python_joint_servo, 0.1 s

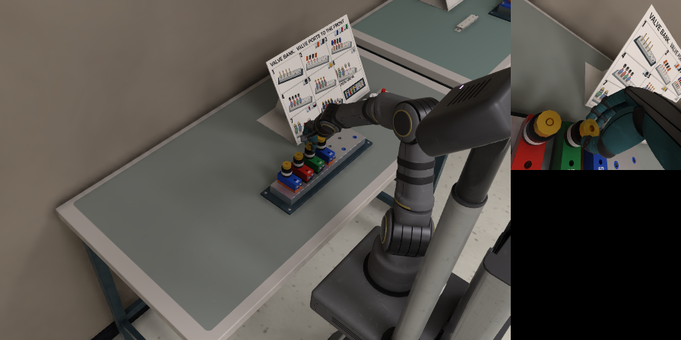R joints 54 17 33 117 -49 17 50, 479 -187 121, 0 1 -100, 85 -53 -1, 18, tips 10 25 104, 20 55 105, 5 55 105. Torso joints 585. Base. Camera -177 755 1173, 48 -51 -71, -73 -68 0
arm.servo_j([0.951, 0.302, 0.582, 2.038, -0.855, 0.303, 0.878])
arm.gripper.move(0.018)
arm.move_thumb(0.010, 0.025, 0.104)
arm.move_index(0.020, 0.055, 0.105)
arm.move_middle(0.005, 0.055, 0.105)
torso.move(0.585)
base.move(0.000, 0.000, 0.000)

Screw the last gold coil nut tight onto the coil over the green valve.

arm.servo_j([0.880, 0.292, 0.523, 2.038, -0.925, 0.323, 1.008])
arm.gripper.move(0.003)
arm.move_thumb(0.014, 0.042, 0.098)
arm.move_index(0.018, 0.047, 0.103)
arm.move_middle(0.005, 0.047, 0.103)
